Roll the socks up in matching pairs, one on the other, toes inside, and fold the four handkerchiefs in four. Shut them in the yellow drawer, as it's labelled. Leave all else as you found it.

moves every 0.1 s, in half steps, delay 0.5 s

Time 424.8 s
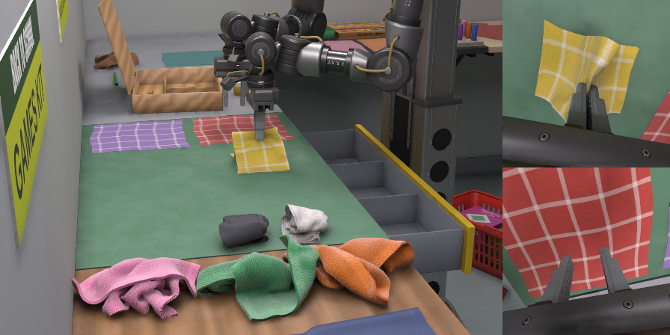C520 R490639767496600500402496483036e543593821 L507640695497600497483503598003e582594677

L515468486494500504500
L514474490
L511482493497500501500
L506488496
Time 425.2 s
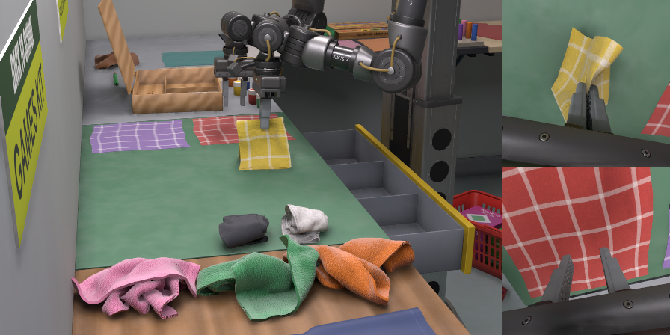C520 R490639767495600500402496483036e543593821 L510632693494600493483506598003e583594670

L503494497
hold
hold
hold
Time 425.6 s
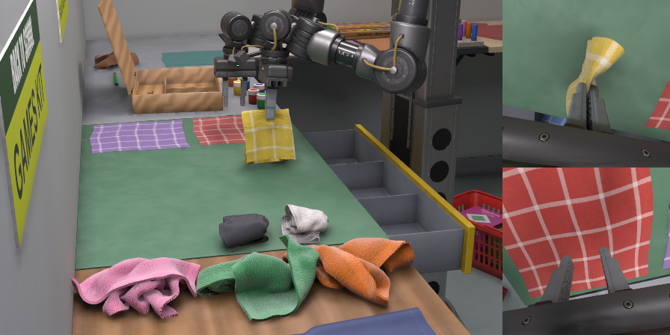C520 R490639767495600500402496483036e543593821 L513626690491599490482508598003e584593663

hold
hold
hold
hold
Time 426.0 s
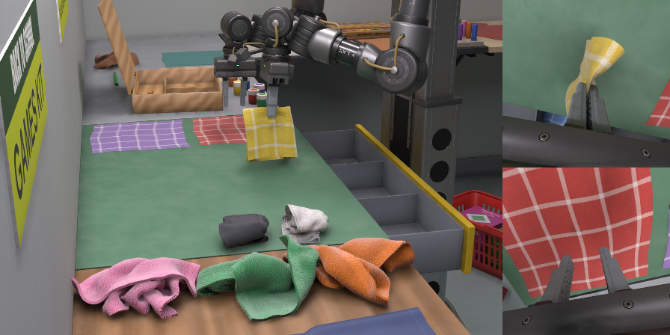C520 R490639767495600500402496483036e543593821 L513625690491599490482508598003e584593663

hold
hold
hold
hold
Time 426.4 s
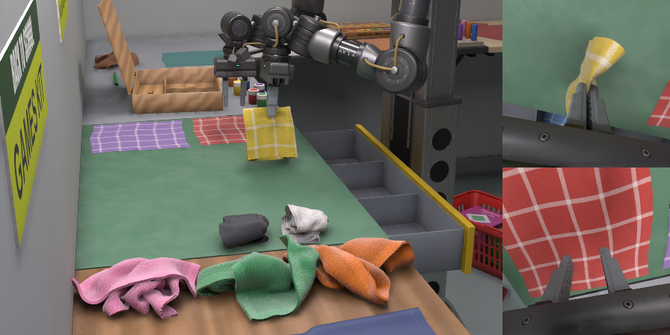C520 R490639767495600500402495483036e543593821 L513625690491599490482508598003e584593663

hold
hold
hold
hold
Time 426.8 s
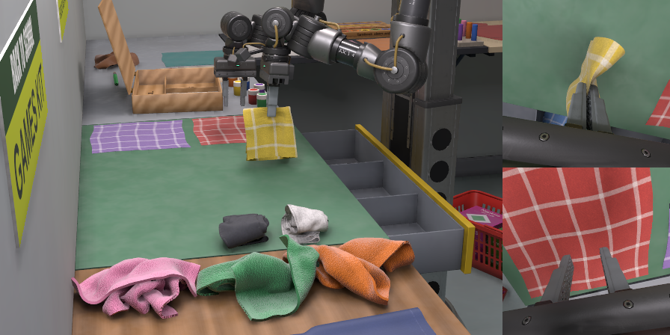C520 R490639767495600500402495483036e543593821 L513625690491599490482508598003e584593663

hold
L508500496497502501500
L516500491497502503500
L529500485497500503500
L540500478496500505500
L550500473494500506500
L557500471494502506500
L561500471494502506500
L563500471492500506500
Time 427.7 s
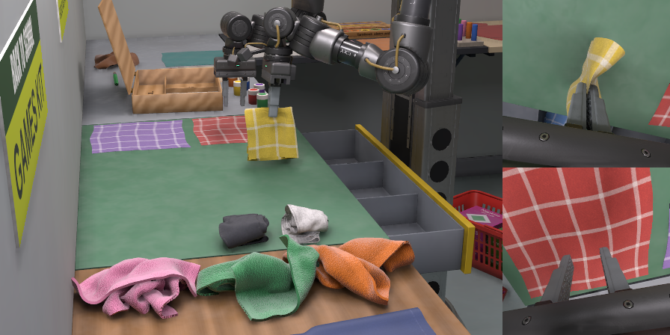C520 R490640767496600500402496483036e543593821 L515625689490599489483510598003e586592661

L561500477492500506500
L559500483494500504500
L557502488498500499500e532478458
L558502493499500496500e532482469
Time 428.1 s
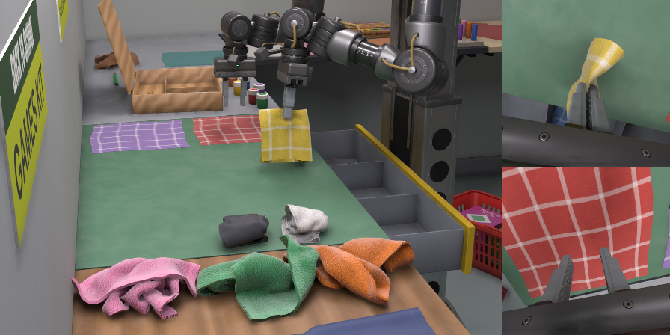C520 R490639767496600500402496483036e543593821 L524625684486598485483513598003e594591652

L561504496500500494500
L566504498500498494500
L568506501502498494500
L568508501502498494500
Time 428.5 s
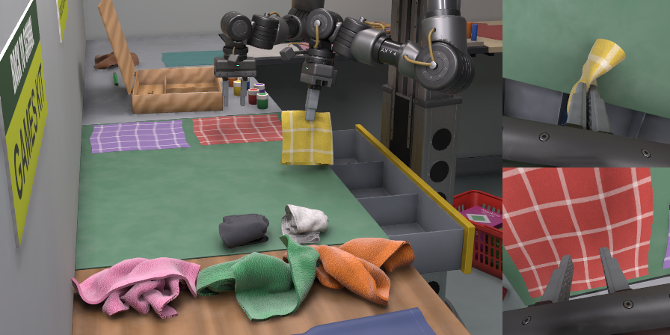C520 R490639767495600500402496483036e543593821 L537625680482596480483517597003e603586640

L568508501500500494500
L563510501500500494500
L557510501502500494500
L551512501502498494500
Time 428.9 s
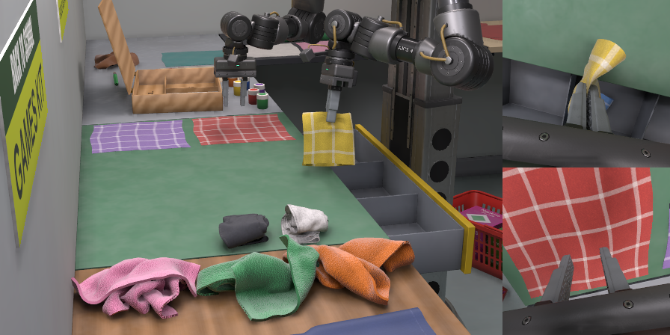C520 R490639767496600500402496483036e543593821 L549626679486597480483518597003e611582634

L542512500500498494500
L534514499500500494500
L524518498504500495500
L517526495506498496500
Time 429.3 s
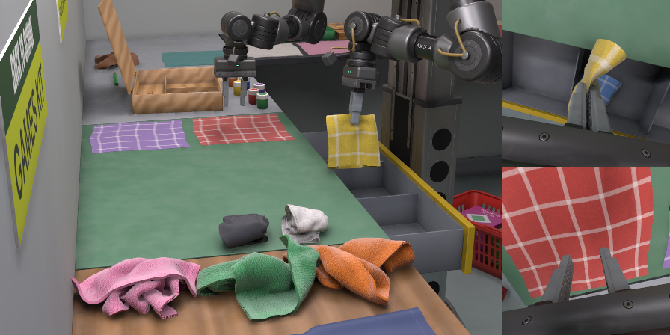C520 R490639767495600500402496483036e543593821 L563627679489597480483518597003e618578630

L514536496506498496500
L511542498508500496500
L511550498508500496500
L510554497508500496500
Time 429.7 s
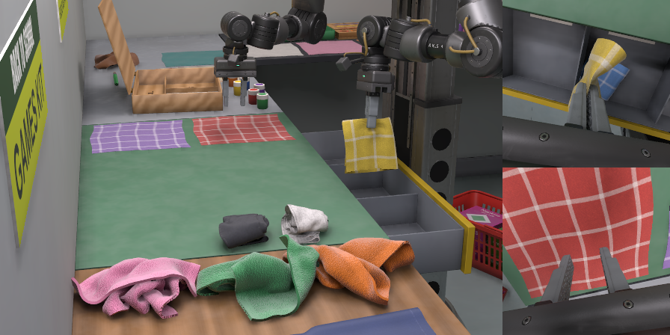C520 R490639767495600500402495483036e543593821 L572630679493598481483518597003e623576628

L507554498506500496500
L507554498505500498500
L505548498505500498500
L506542496
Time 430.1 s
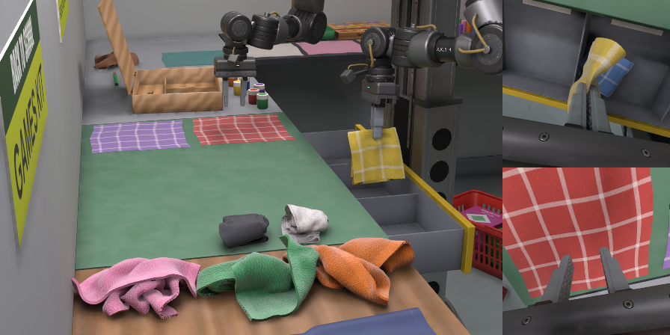C520 R490639767495600500402496483036e543593821 L575637678497599486483514598003e629574629

L505532498503500499500
L501522496
hold
L499504496
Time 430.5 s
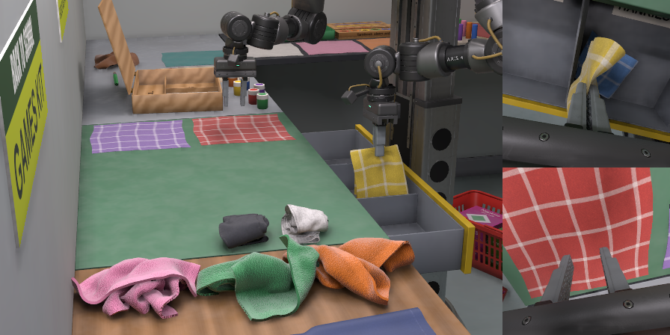C520 R490639767496600500402496483036e543593821 L577648678500600491483509598003e640578643

hold
hold
hold
hold
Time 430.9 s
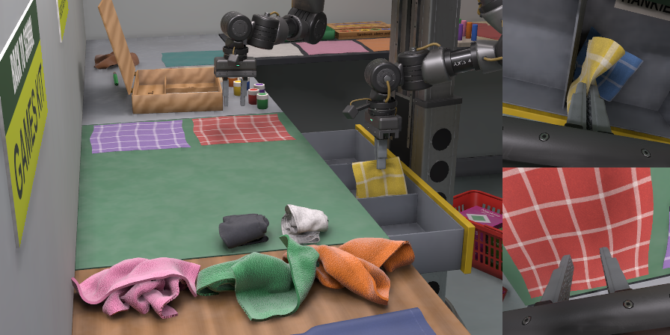C520 R490639767495600500402495483036e543593821 L578655677501600493483507598003e649580662

hold
hold
L499502504
L497506508
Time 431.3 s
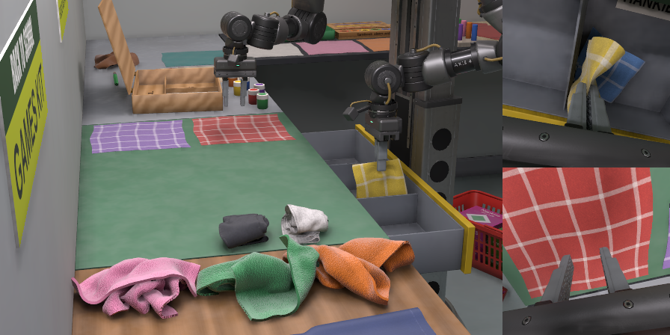C520 R490639767495600500402495483036e543593821 L578655677501600493483507598003e649580662

L498512512498500499500
L497516514496500499500
L497520516496498499500
L498520518496498499500
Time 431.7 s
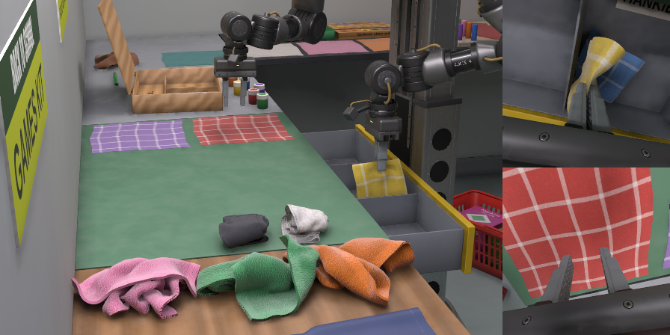C520 R490639767495600500402495483036e543593821 L578655677501600493483507598003e648580662

L498518525496500499500
L497518527494502498500
L495520532494500498500
L492520535492500499500
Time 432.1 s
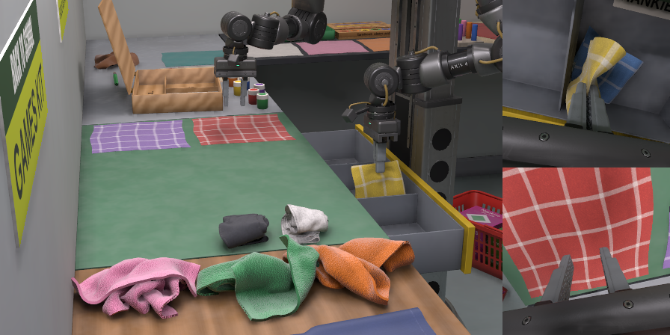C520 R490639767495600500402495483036e543593821 L577657679501600491483509598003e644581657

L494520536492500499500
L495518532494500498500
L499512527496500499500
L500508519496500499500
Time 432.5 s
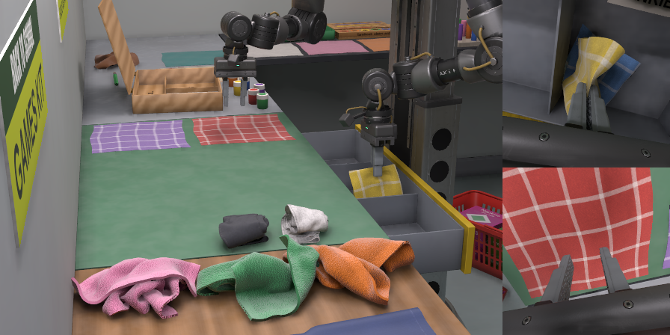C520 R490639767495600500402495483036e543593821 L577662684502599488483512598003e634583650

hold
hold
hold
hold
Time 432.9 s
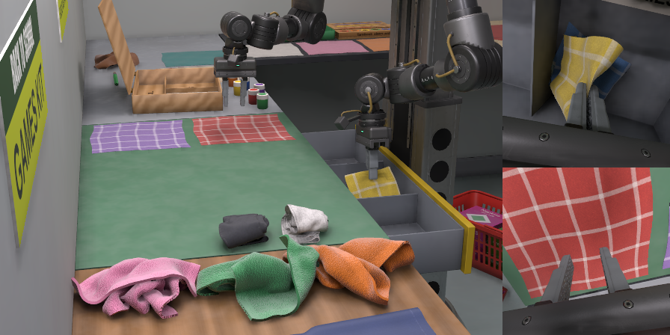C520 R490640767496600500402496483036e543593821 L575666690502598483483518597003e619587647

hold
hold
L498498506
L497496514
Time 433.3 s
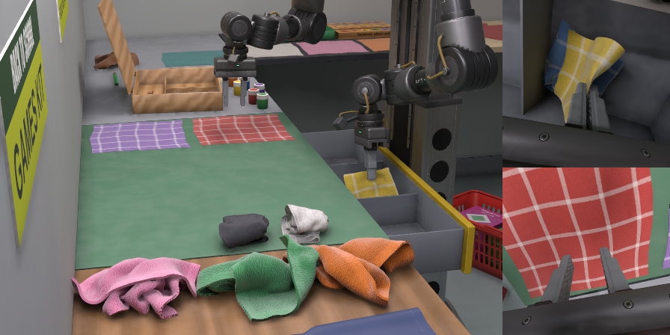C520 R490639767495600500402495483036e543593821 L575667692503598481483519597003e616588648

L496496522498500499500
L496496524496500499500
L495498526
L495500526498500499500
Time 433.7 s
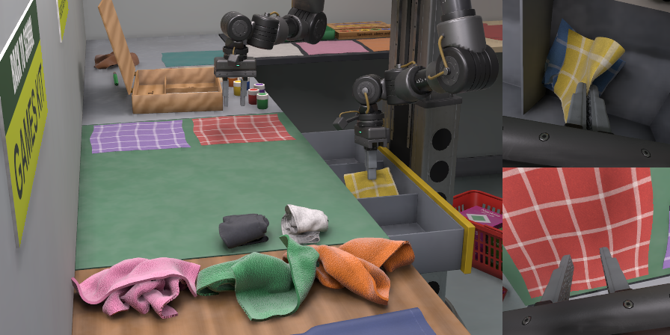C520 R490639767495600500402495483036e543593821 L575667693503598481483519597003e615588648

L496502530
L494502530498500499500
L496502530
L495504526
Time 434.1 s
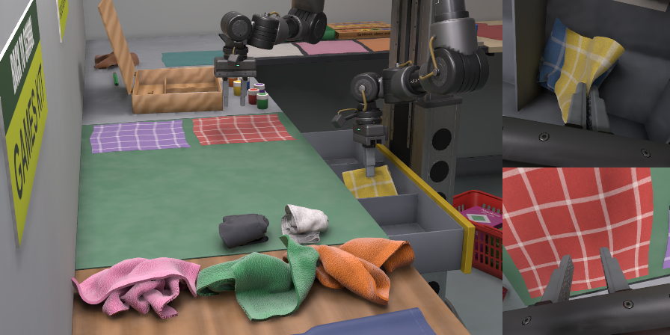C520 R490639767495600500402495483036e543593821 L575666696503598480483521596003e610589649

L497504520
L497502514
hold
hold
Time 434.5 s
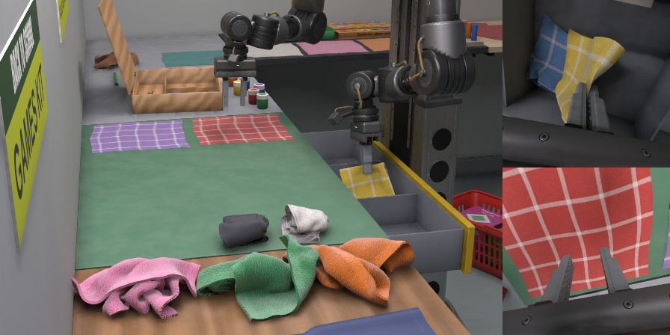C520 R490639767495600500402495483036e543593821 L573667703504598478483522596003e604591653

L500500500
hold
hold
L501504504497500501500
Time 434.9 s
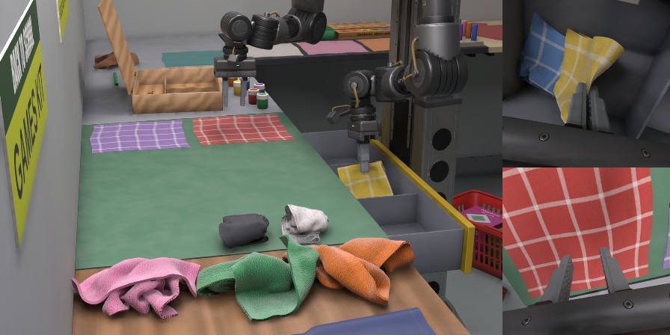C520 R490639767495600500402495483036e543593821 L573667706504598478483522596003e603592656

L499510508496500501500
L497518514496500499500
L498524518494500498500
L497526520494500500500
L496526518494500500500
L497524516496500499500
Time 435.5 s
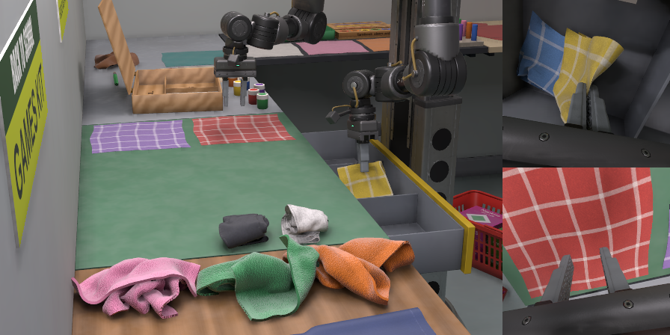C520 R490639767495600500402495483036e543593821 L573668707504597478483523596003e602592656

L497524514498500499500
L498524512498500499500
L500526513496500499500
L500524513
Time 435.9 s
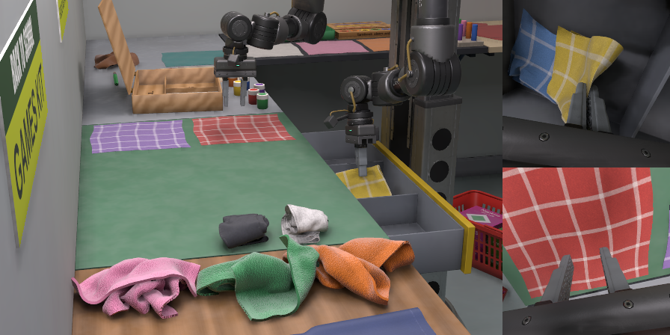C520 R490639767495600500402496483036e543593821 L572672710504596474483526595003e601594663

L499520510497500501500
L497516508
L500510506
hold
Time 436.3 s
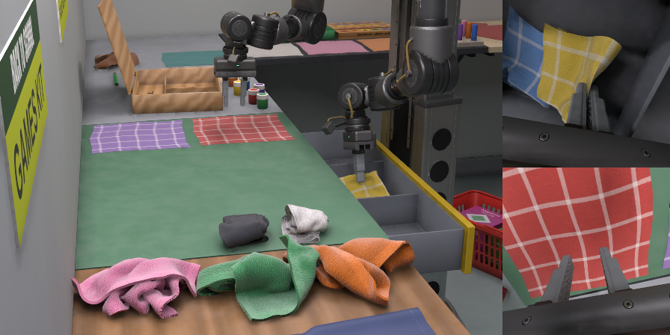C520 R490639767495600500402495483036e543593821 L571677713505596472483529594003e602595670

L500502500
hold
hold
hold
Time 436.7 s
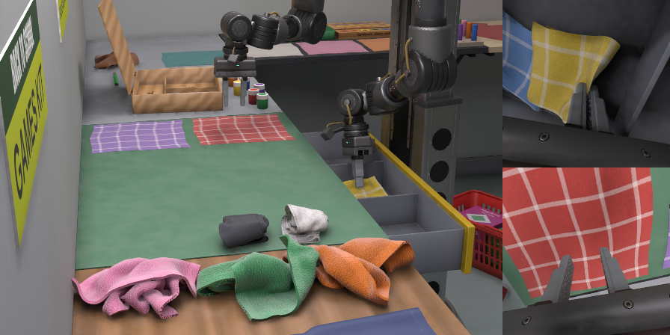C520 R490639767495600500402495483036e543593821 L571682715505595470483531594003e602595675

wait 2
L501500498498500499507
hold
L501498498500500500500
hold
L501500498500500500508
L499500497
